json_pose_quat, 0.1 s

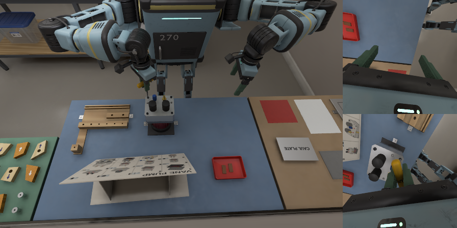R 394 -168 1079, 1 0 -100, -81 -58 -1, 15. L 401 216 1096, -1 -8 -100, -99 11 0, 104. Base. Camera 880 -94 1643, -52 5 -85, 6 100 2
{"right": {"position": [0.394, -0.168, 1.079], "rotation": [0.001, -0.889, 0.457, -0.005], "gripper": 0.015}, "left": {"position": [0.401, 0.216, 1.096], "rotation": [0.030, 0.668, -0.743, 0.030], "gripper": 0.104}, "base": [0.000, 0.000, 0.000]}

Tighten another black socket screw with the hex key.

{"right": {"position": [0.394, -0.168, 1.089], "gripper": 0.000}}
